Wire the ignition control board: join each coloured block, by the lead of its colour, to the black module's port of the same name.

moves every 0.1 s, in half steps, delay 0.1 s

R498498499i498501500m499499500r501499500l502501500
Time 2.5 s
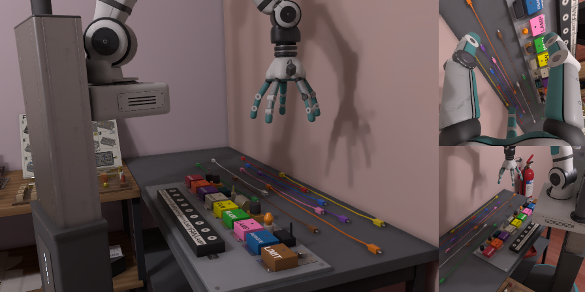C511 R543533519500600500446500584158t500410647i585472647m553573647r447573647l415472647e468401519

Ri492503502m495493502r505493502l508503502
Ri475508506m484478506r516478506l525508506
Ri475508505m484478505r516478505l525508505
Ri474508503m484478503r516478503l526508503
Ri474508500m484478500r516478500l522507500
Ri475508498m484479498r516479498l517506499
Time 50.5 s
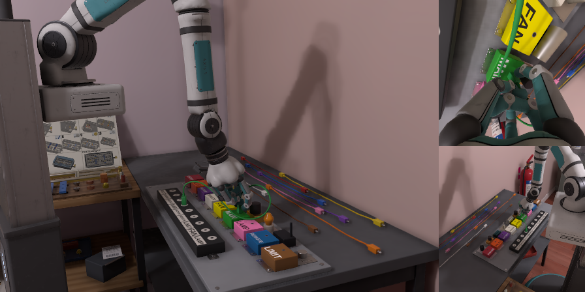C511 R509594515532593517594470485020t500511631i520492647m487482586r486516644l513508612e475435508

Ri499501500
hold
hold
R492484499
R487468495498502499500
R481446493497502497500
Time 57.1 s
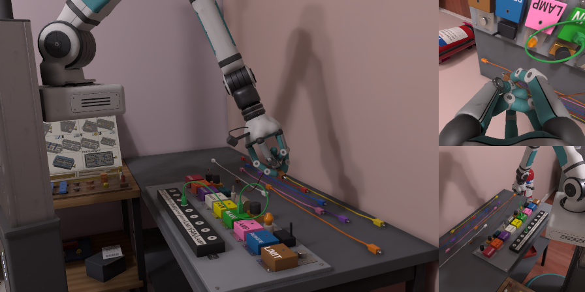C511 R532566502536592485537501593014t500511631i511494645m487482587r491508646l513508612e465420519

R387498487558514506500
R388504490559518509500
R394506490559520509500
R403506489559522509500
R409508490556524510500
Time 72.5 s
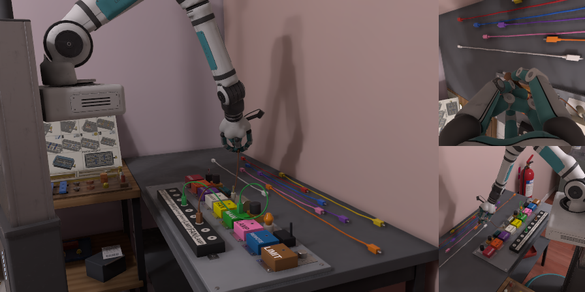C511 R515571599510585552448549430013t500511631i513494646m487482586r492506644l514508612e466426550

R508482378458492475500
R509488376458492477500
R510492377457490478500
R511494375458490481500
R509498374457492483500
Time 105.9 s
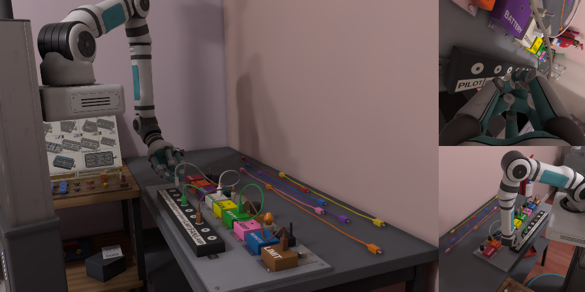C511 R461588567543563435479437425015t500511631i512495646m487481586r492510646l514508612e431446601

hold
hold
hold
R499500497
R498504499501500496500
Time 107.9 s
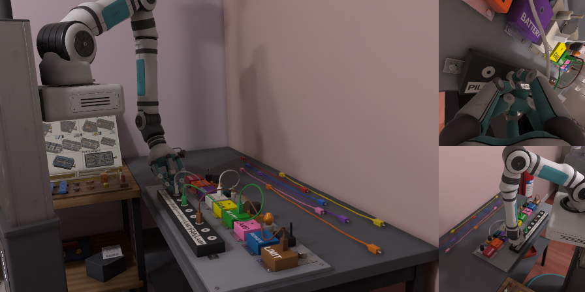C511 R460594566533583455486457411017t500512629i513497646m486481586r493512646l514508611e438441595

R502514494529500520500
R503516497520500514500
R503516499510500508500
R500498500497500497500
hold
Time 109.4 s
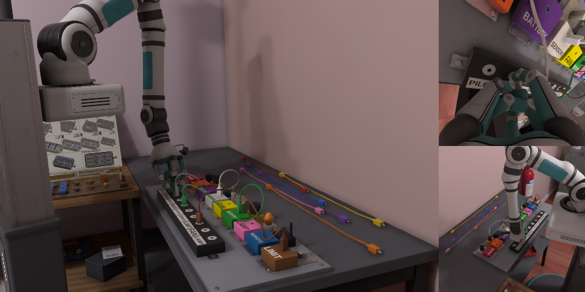C511 R460594566524591466489468406016t500512630i512495646m486482585r493512646l514508611e445436587

hold
Rt500506493i509497500r494508500
Ri511497500r494509500
Ri511497500r494509500
Ri506499501r497504501
Ri500501501r500499501
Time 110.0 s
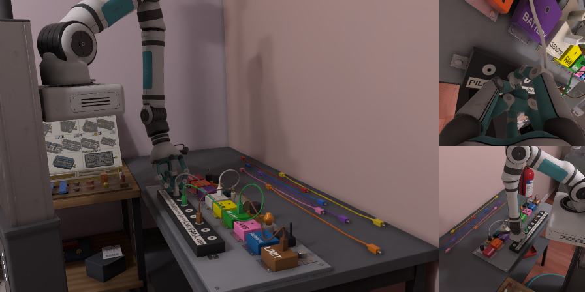C511 R460594566524591466489468406021t500511631i521493645m486482585r488519646l514508611e445435587

Ri497501501r501497501
R499498497
Rt500507492
hold
hold
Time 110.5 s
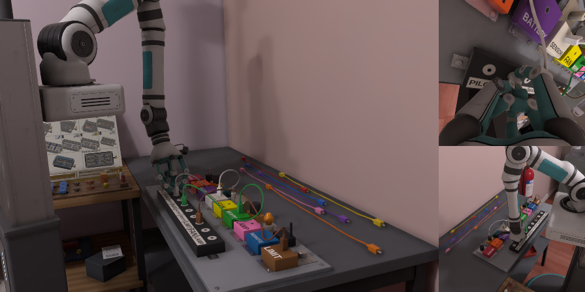C511 R460594566524591466489468406021t500511630i520493647m487481585r488517647l514508611e445435587

R497486503503498499500
R493470508503494497500
R487448512506492496500t500506493
R486430514509492495500
R496412511514496493500t500507492
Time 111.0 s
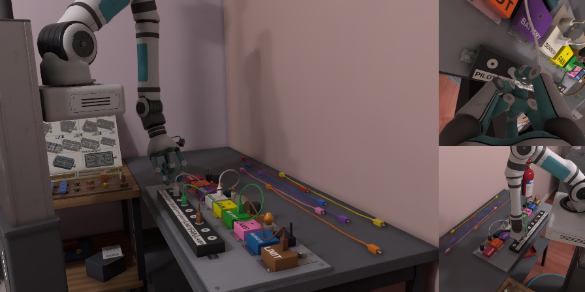C511 R458586569528591470492471404020t500511631i520493647m487481585r488517647l514508611e440429585

R512402507517502490500t500507492
R551420507518512488500
R589448510519524486500
R613472513525530491500
R619484515531530497500
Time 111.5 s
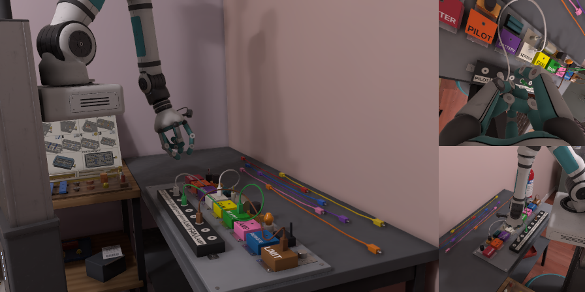C511 R471567572535592482480489403020t500511630i520493647m487481585r488517647l514508611e434410567

R611492512539526505500t500507492
R603496511546522508500
R600498510549516513500
R600500508547510517500
R606504510545506518500
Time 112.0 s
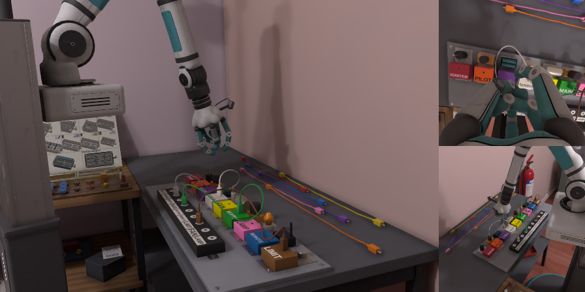C511 R500566577526596513459523411021t500511631i520493647m487481585r488517647l514508611e448411552

R610510512543500522500t500506493
R610518512538494524500
R604528509531488525500t500507492
R597538511527482524500
R584548510520480521500
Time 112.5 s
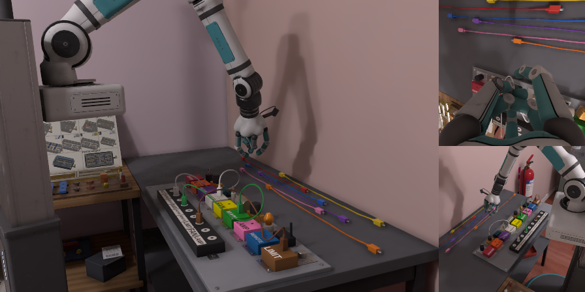C511 R528572581503590544455541420020t500511631i520493647m487481585r488517647l514508611e469427542

R572556509510480517500
R562560512506482511500
R551560514505488504500
R535556514502494501500
R516544513501496498500
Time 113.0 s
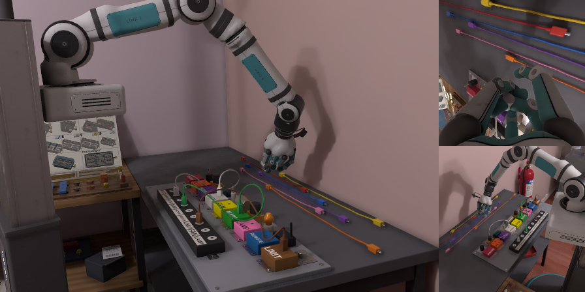C511 R545587585485585550463542417020t500511630i520493647m487481585r488517647l514508611e485457540

R502530512
R498512506
hold
hold
hold
hold
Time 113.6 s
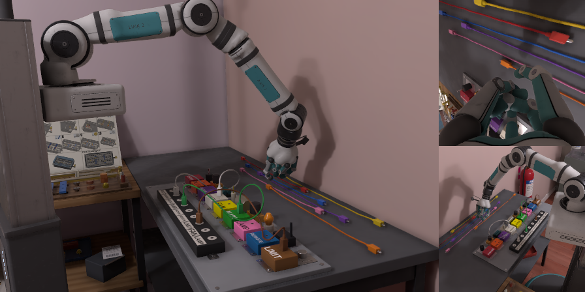C511 R546593586485585550464543417020t500511631i520493647m487481585r488517647l514508611e487465541

hold
R497498501
R497498503
hold
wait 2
R496508511507500503500
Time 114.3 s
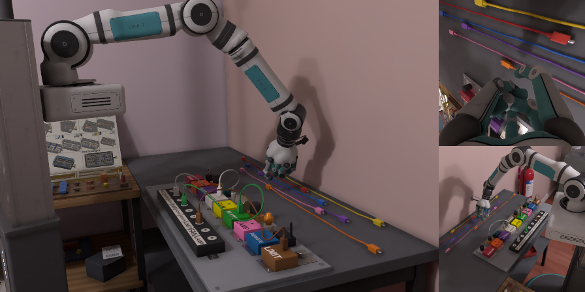C511 R546593587485585550464543417020t500511630i520493647m487481585r488517647l514508611e487465542

R490520524515500506500
R486534535521500506500
R486538542526498506500
R488542534521500506500
R493538523516500504500
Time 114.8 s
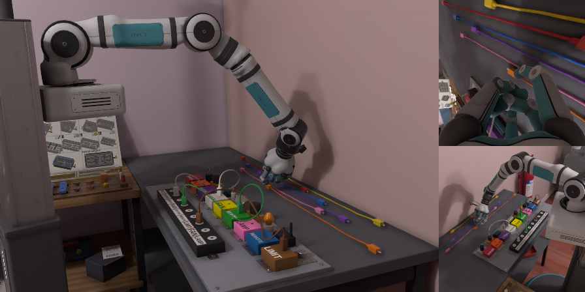C511 R543600596480575563462554425020t500511631i520493647m487481585r488517647l514508611e488476542

R493526512
R495514507
R497506503
hold
Rr501500500
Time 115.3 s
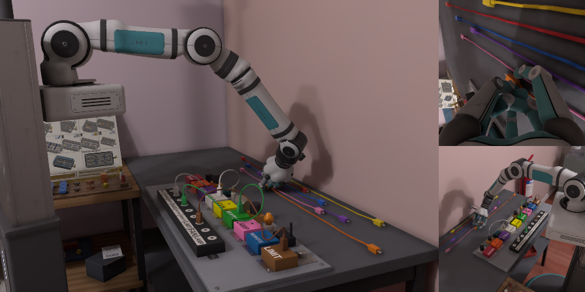C511 R542606598479571567461557427020t500511631i519493646m487481585r487516647l514508611e488485543

Ri500501500r502501499
Rt500507492i490504500r500503500
Ri484506493r504497500
Ri483507491r510487494
Ri481507487
Ri482508486
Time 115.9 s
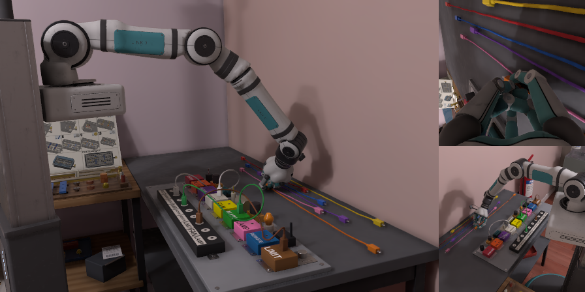C511 R542606598479572567461557427018t500511630i508496643m486481585r490513646l514508611e488485543

Rt500506493i482510485
Ri485511487
hold
Ri486511487
Rr509489493
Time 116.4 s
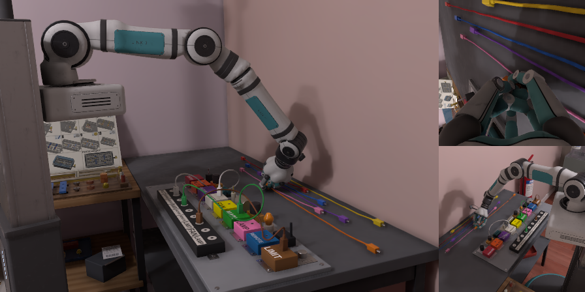C511 R542606598479572567461557427018t500511631i505494642m486481585r489513647l514508611e488485543

hold
hold
R498498499i510496501r498503500
Rt500507492r498504500
Ri510496500r498506499
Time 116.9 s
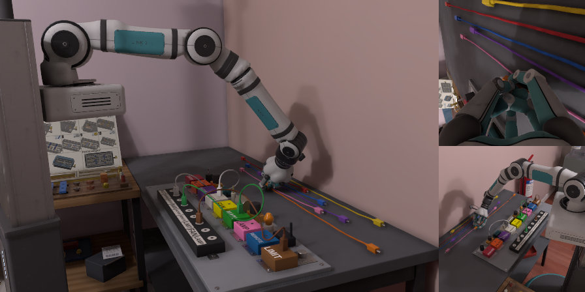C511 R542606598479572567461557427018t500511630i508493641m487481585r488513647l514508611e488485543

Ri510497499r499503500
Ri507498501r500502501
Ri504499502r501500502
Rt500507493r502499503
Rr503497502
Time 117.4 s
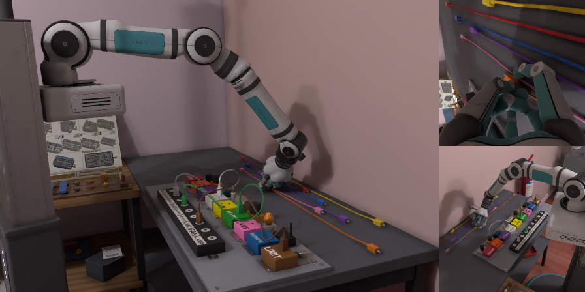C511 R542606598479572567461557427020t500511631i520489643m487481585r487515647l514508611e488485543

Rt500507492
Ri499501500r503499500
Rr502502499
Rr500507499
Rr497511500
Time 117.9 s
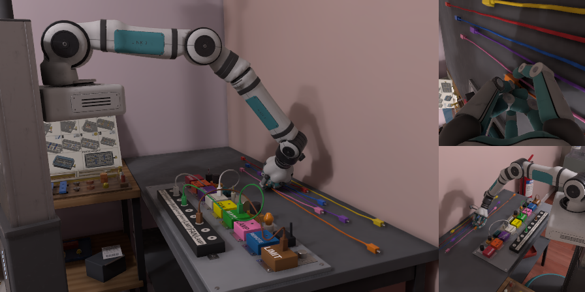C511 R542606598479572567461557427017t500511631i519490643m487481585r489512648l514508611e488485543

Rr496511499
R498494499r495510500
R499484497r496507501
R500470494498500499500r498501503
R503458482494500500500i500501501r502495501
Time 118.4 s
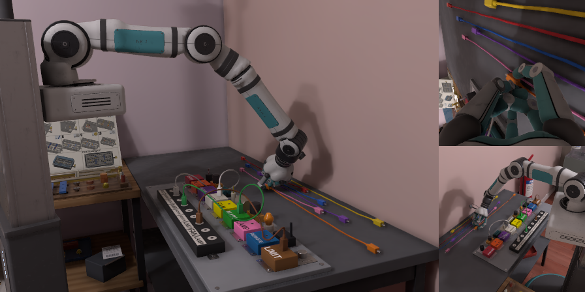C511 R543604598479572567461556427025t500511631i519490643m487481585r484523647l514508611e488484543

R508448469488500497500i500502503r504494500
R513440456481500494500i500503503
R515446452476498490500r502497499
R512464460480498492500
R506488474484498496500i500501500
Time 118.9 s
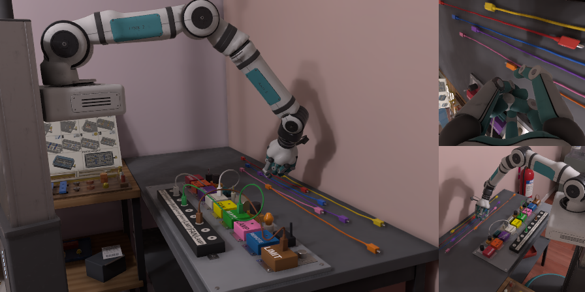C511 R546591588483582555464547419020t500511631i519493647m487481585r488517647l514508611e487467541

R500508494492498499500
R496516505
hold
hold
hold
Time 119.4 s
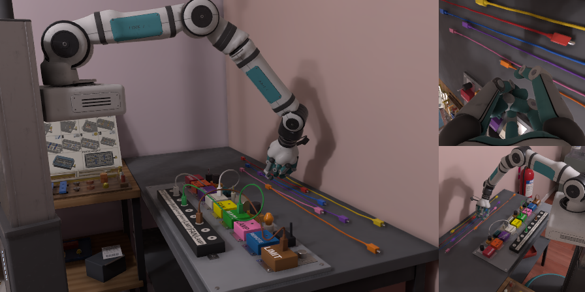C511 R546593587483585551465543417020t500511630i519494647m487481585r488516647l514508611e487466541

hold
R496508511506498502500
R490520526513496505500
R484532539521496506500
R484538545525496508500
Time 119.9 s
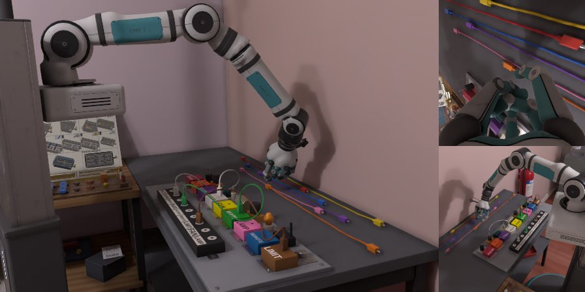C511 R545596591480581556466547419020t500511631i519494647m487481585r488516647l514508611e488470542

R484542539521498506500
R488540525514498503500
R492526514508500501500
R495516507
hold
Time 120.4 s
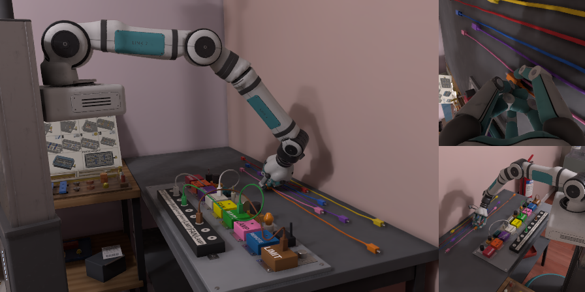C511 R542605599476571566465557425020t500511632i519494647m487481585r488516647l514508611e488486543

hold
Rr501501500
Ri501500501
Ri502500501r502502500
Rr502503500
Ri486505495r510488495
Ri483506492r510487494
Ri485505493
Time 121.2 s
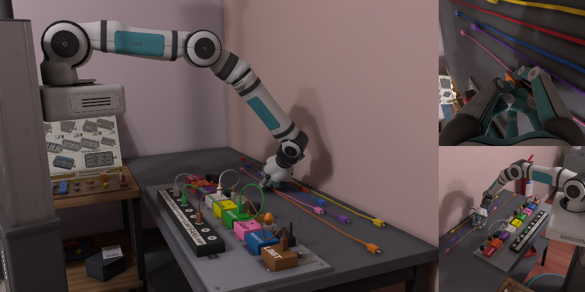C511 R542606599476572566465557426016t500511631i514495645m487481585r492512645l514508611e488487543

Ri491505495r508492494
hold
hold
hold
hold
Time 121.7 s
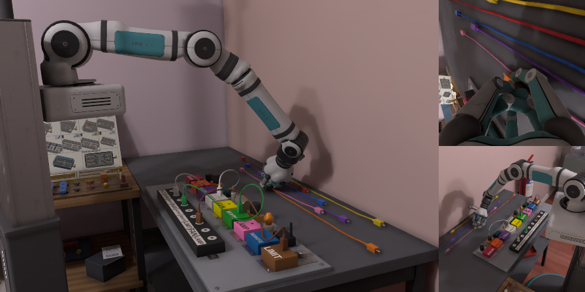C511 R542606599476572566465557426015t500511631i511495645m486481585r491511646l514508611e488487543

hold
hold
R498484499
R496466500
R485444500496500500500
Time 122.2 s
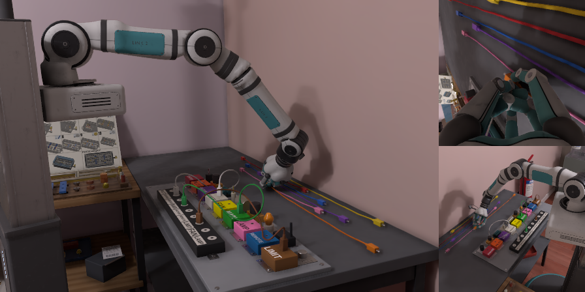C511 R542604599476572566465557426016t500511631i511495645m487481585r492511646l514508611e488486543

R474432500493498497500
R466426499487498488500
R460430499480498479500
R454430501474496473500
R452432500471492465500
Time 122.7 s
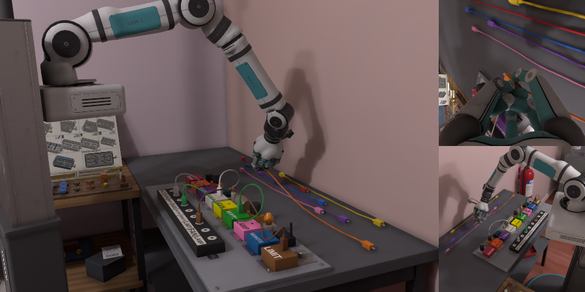C511 R535587599484581557471551419015t500511631i511495645m487481585r492511646l514508611e484459546

R448434501468486457500
R442438500467482452500
R435444500467480452500
R432454499467478454500
R430464498468476457500
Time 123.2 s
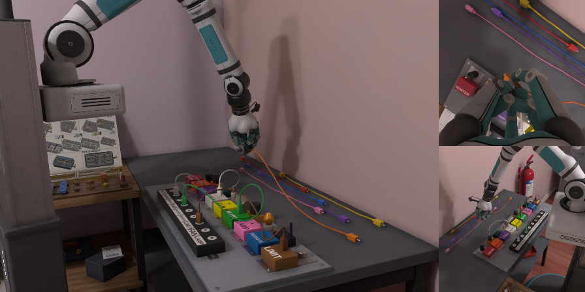C511 R520571598515594531502531405015t500511631i511495645m487481585r491511646l514508611e465427554

R436476498472474463500
R443486497477476467500
R442492494476476469500
R434494493470472467500
R429498493467466463500
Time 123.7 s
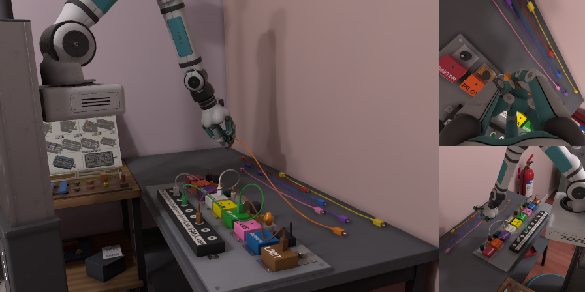C511 R505566598542590515530502405016t500511631i511495645m487481585r491511646l514508611e449416562

R429500495470462462500
R431504496469462464500
R433508495469462464500
R438522494468460466500
R448542494470460467500
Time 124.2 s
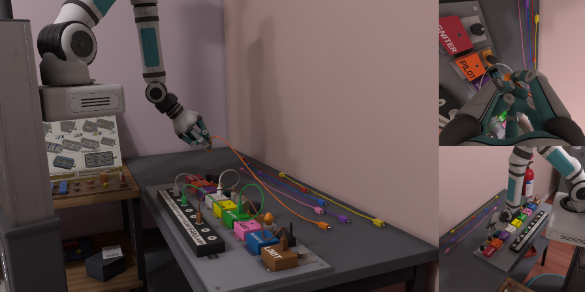C511 R487567597566574510555461426015t500511631i511495645m486481585r491510646l514508611e437418575

R463560496473466472500
R482572497478478480500
R494570498487490490500
R499554497493496497500
R499534497
